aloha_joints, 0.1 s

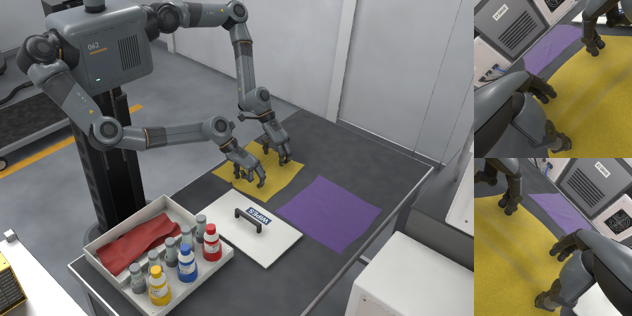R joints 47 -2 -77 65 6 -61 73, 530 211 18, 6 2 -100, 94 32 6, 72, tips 16 1 123, 27 90 125, 6 90 124, -13 40 66. L joints 15 83 -61 107 7 -25 84, 503 367 18, 5 -1 -100, -100 2 -5, 72, tips 17 -1 124, 27 -90 125, 6 -90 125, -13 -40 67. Torso joints 731. Base. Camera 1355 -593 1039, -58 52 -63, 67 74 0
[0.263, 1.451, -1.072, 1.874, 0.114, -0.439, 1.464, 0.75, 0.017, -0.001, 0.124, 0.027, -0.090, 0.125, 0.006, -0.090, 0.125, -0.013, -0.040, 0.067, 0.826, -0.034, -1.338, 1.141, 0.106, -1.060, 1.272, 0.75, 0.016, 0.001, 0.123, 0.027, 0.090, 0.125, 0.006, 0.090, 0.124, -0.013, 0.040, 0.066, 0.731, 0.000, 0.000, 0.000]

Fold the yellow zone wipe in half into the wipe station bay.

[0.278, 1.438, -1.079, 1.855, 0.126, -0.435, 1.451, 0.71, 0.017, -0.005, 0.124, 0.027, -0.090, 0.125, 0.006, -0.090, 0.125, -0.013, -0.040, 0.066, 0.835, -0.046, -1.336, 1.110, 0.110, -1.042, 1.269, 0.73, 0.017, 0.005, 0.123, 0.027, 0.090, 0.125, 0.006, 0.090, 0.124, -0.014, 0.041, 0.067, 0.730, 0.000, 0.000, 0.000]
